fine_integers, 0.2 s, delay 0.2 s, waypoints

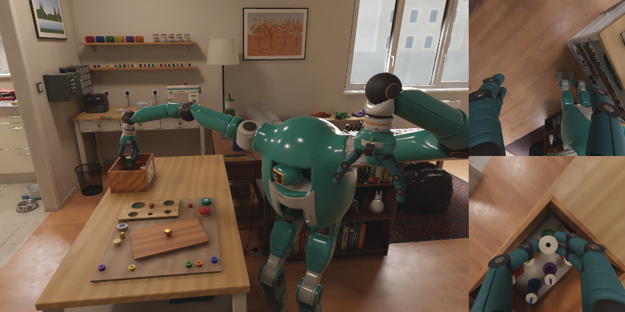R 250 -873 108, -3 -27 -96, -100 9 0, 19, tips 0 -18 145, 12 18 147, -12 18 146. L 425 324 335, 0 0 -100, 0 -100 0, 126, tips 0 75 145, 12 -74 147, -12 -74 147. Base. Camera 1161 444 662, -77 -54 -34, -57 82 -1
25016,-87333,10775,19763,-21566,2690,1898,0,-1783,14528,1151,1820,14657,-1152,1830,14629,42492,32447,33486,31397,-7,-12,12610,0,7514,14544,1152,-7406,14654,-1152,-7406,14654,0,0,0

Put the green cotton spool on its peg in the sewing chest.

25018,-87315,9858,19723,-21586,2673,479,0,-695,14136,1152,835,14357,-1151,1069,14409,42518,32413,33494,31409,18,7,12610,0,7515,14544,1152,-7406,14654,-1151,-7406,14654,-47,-43,-3
